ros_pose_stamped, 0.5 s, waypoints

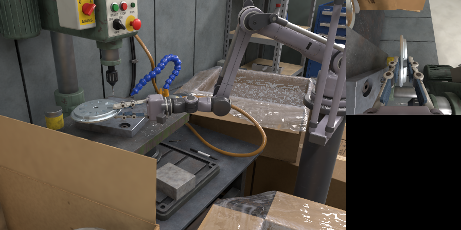R 535 445 275, 69 73 -4, 3 2 100, 18. Camera -205 1129 726, 55 -72 -42, -79 -61 1
pose: {position: {x: 0.5355, y: 0.4454, z: 0.2753}, orientation: {x: 0.267, y: 0.668, z: 0.645, w: 0.256}}
gripper: {position: 0.0178}

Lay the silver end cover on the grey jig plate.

pose: {position: {x: 0.5861, y: 0.4245, z: 0.2504}, orientation: {x: 0.475, y: 0.581, z: 0.517, w: 0.411}}
gripper: {position: 0.0000}
